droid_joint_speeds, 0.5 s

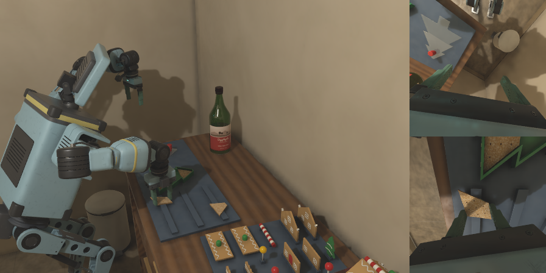R joints 84 128 -59 131 -74 74 -77, 241 -522 37, 0 -1 -100, 99 -11 0, 53. L joints 157 13 -90 82 -58 101 -107, 467 20 245, 0 0 -100, 0 100 0, 110. Torso joints 320. Base. Camera -364 -1526 855, 57 69 -43, 76 -65 -3

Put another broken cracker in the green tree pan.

[-0.11, -0.17, 0.42, -0.01, 0.12, 0.22, 0.35, 0.54, 0.00, 0.00, 0.00, -0.01, 0.00, 0.00, 0.00, 0.00, 0.000, 0.000, 0.000, 0.000]
